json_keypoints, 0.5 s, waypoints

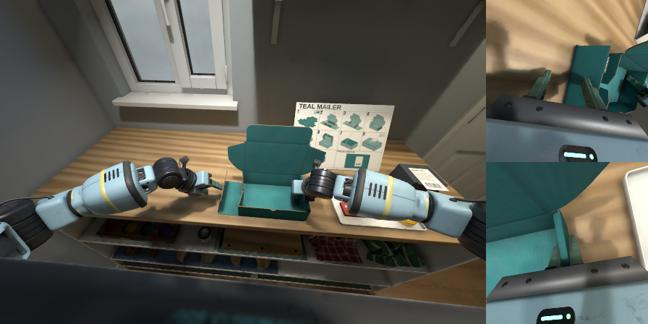R 522 -190 26, 53 0 -85, 0 -100 1, 9. L 482 163 50, 39 -44 -81, 0 -88 48, 59. Base. Head 5 43. Camera 97 9 564, 73 6 -68, 9 -100 0
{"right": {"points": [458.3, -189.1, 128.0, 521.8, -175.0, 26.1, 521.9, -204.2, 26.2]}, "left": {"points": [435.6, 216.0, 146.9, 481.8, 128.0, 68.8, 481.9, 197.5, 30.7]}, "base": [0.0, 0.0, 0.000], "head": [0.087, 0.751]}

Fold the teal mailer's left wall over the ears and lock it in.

{"right": {"points": [457.7, -191.6, 115.1, 520.9, -179.0, 13.1, 521.1, -205.4, 13.4]}, "left": {"points": [433.6, 149.2, 157.7, 484.5, 46.7, 104.2, 484.9, 105.6, 50.7]}, "base": [0.0, -0.1, 0.000]}
